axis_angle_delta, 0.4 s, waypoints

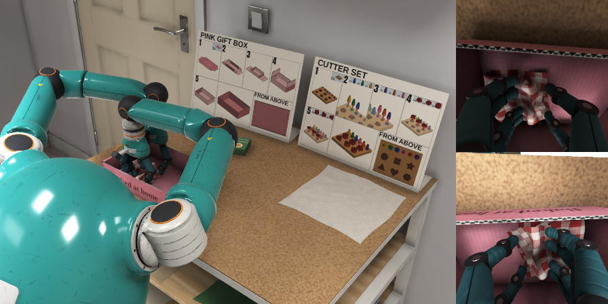R 422 177 24, 3 1 -100, 4 100 1, 42, tips 0 -30 145, 12 29 146, -12 29 146. L 492 181 25, -10 3 -99, -4 -100 -2, 42, tips 0 30 145, 12 -29 146, -12 -29 146. Base. Camera -478 -737 897, 71 47 -53, 56 -83 0

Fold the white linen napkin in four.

right position: 0.4 -2.5 7.5; rotation: 0.04 -0.04 1.00 2.5; gripper: 4.2; thumb: 0.0 0.0 0.0; index: 0.0 0.0 0.1; middle: 0.0 0.0 0.1
left position: 1.4 -1.5 7.5; rotation: -0.03 -0.04 1.00 3.0; gripper: 4.2; thumb: 0.0 0.0 0.0; index: 0.0 0.0 0.0; middle: 0.0 0.0 0.0
base: 0.0 0.0 0.0
